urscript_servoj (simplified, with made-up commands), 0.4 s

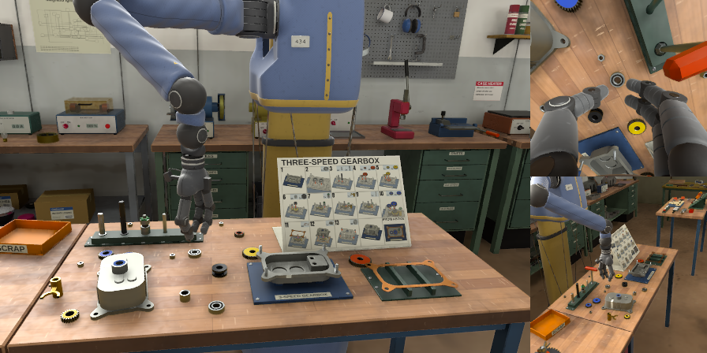R joints 94 53 -125 106 -59 -6 -14, 669 -393 80, 0 0 -100, -91 43 0, 28, tips 0 -28 177, 15 22 178, -15 22 178. Torso joints 913. Base. Camera 1659 -272 552, -95 6 -31, 6 100 2
servoj([1.6446, 0.9292, -2.1782, 1.8575, -1.0356, -0.1105, -0.2454])
rq_move(209)
set_thumb([0.000, -0.028, 0.177])
set_index([0.015, 0.022, 0.178])
set_middle([-0.015, 0.022, 0.178])
set_torso([0.913])
set_base([0.000, 0.000, 0.0000])

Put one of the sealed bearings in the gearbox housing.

servoj([1.5609, 0.9393, -2.1224, 1.8290, -1.0230, -0.1556, -0.3023])
rq_move(220)
set_thumb([0.000, -0.024, 0.177])
set_index([0.015, 0.019, 0.178])
set_middle([-0.015, 0.019, 0.178])
